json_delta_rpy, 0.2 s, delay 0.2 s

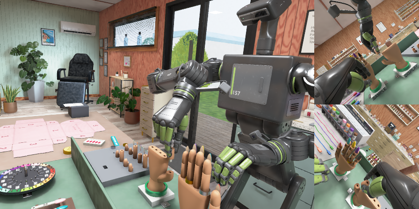R 530 78 990, 1 1 -100, 95 30 1, 5, tips 15 33 124, 16 60 126, 7 45 63, -10 43 56, -22 42 51. L 451 177 940, 63 -19 -75, -72 21 -66, 8, tips 15 -36 124, 21 -58 125, 4 -58 125, -12 -58 122, -28 -60 109. Camera 858 461 1218, -57 -80 -21, -82 57 6

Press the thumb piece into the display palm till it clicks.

{"right": {"position": {"x": -0.7, "y": 0.3, "z": -2.1}, "grip": 0.00}}
